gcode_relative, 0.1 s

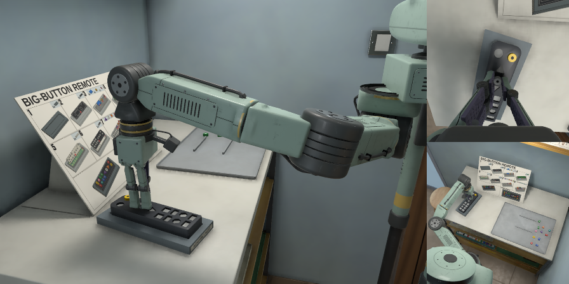R 737 260 62, -1 0 -100, 4 -100 0, 13. Camera 444 846 419, 22 -92 -34, -97 -23 0

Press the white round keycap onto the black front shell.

G91 G1 X0.0 Y0.2 Z-2.1 A0.0 B0.0 C0.0 S7.9
